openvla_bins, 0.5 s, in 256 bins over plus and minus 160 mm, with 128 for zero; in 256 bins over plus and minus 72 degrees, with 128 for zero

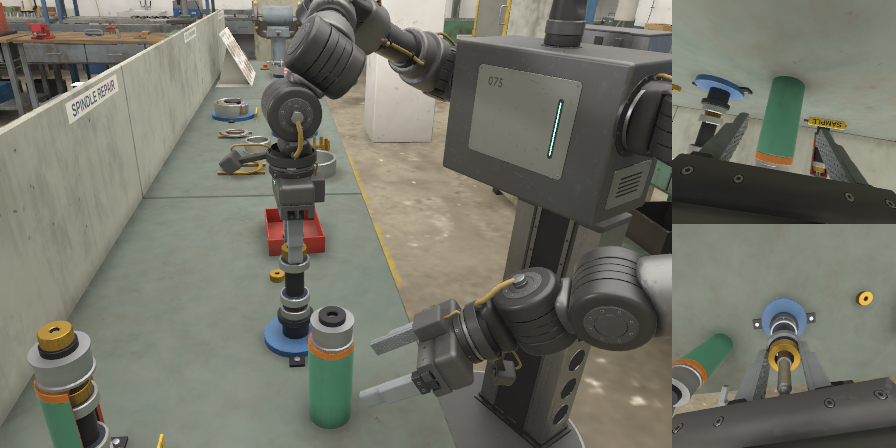R -65 35 753, -2 90 44, -21 -44 87, 36. L 52 184 635, -81 43 40, -20 43 -88, 84. Base. Camera 1353, 2 -90 -44

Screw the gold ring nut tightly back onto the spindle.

128 128 128 127 219 173 3 128 128 128 128 128 128 196 128 128 128
